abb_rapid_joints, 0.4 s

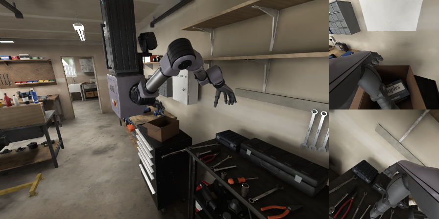R joints -5 127 128 84 -37 55, 487 -386 577, 0 0 -100, 100 0 0, 96, tips 15 -12 123, 26 105 124, 5 106 125, -16 106 122, -40 102 103. L joints -8 46 112 27 -54 66, 504 446 295, 30 -37 -88, -81 -59 -3, 96, tips 15 23 117, 27 -118 117, 5 -119 118, -17 -119 115, -42 -113 95. Torso joints 799. Base. Camera -269 -986 840, 47 83 -31, 86 -50 -3
T_ROB_R: MoveAbsJ [-5.2,126.9,127.8,84.2,-36.5,55.4], vmax, fine, tool0;
T_ROB_R: g_MoveTo 96.0;
T_ROB_R: Set_thumb [15.0,-12.0,123.1];
T_ROB_R: Set_index [25.9,105.4,124.4];
T_ROB_R: Set_middle [5.0,106.3,125.3];
T_ROB_R: Set_ring [-16.1,106.2,121.7];
T_ROB_R: Set_little [-39.7,102.0,103.2];
T_ROB_L: MoveAbsJ [-8.1,45.9,111.7,27.3,-53.6,66.0], vmax, fine, tool0;
T_ROB_L: g_MoveTo 96.0;
T_ROB_L: Set_thumb [15.1,22.8,117.4];
T_ROB_L: Set_index [27.3,-117.6,116.7];
T_ROB_L: Set_middle [5.0,-118.6,117.9];
T_ROB_L: Set_ring [-17.4,-118.5,114.7];
T_ROB_L: Set_little [-42.2,-113.1,95.2];
Set_torso [798.8];
Set_base [0.0,0.0,0.0];

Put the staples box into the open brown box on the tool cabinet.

T_ROB_R: MoveAbsJ [-5.2,127.0,127.8,84.1,-36.5,55.5], vmax, fine, tool0;
T_ROB_L: MoveAbsJ [-13.1,51.4,114.8,27.6,-50.7,72.0], vmax, fine, tool0;
T_ROB_L: Set_thumb [14.9,24.5,116.5];
T_ROB_L: Set_index [27.5,-117.4,116.8];
T_ROB_L: Set_middle [5.0,-118.8,117.6];
T_ROB_L: Set_ring [-17.2,-118.5,114.6];
T_ROB_L: Set_little [-42.1,-112.5,95.9];
Set_base [0.1,-0.1,0.0];
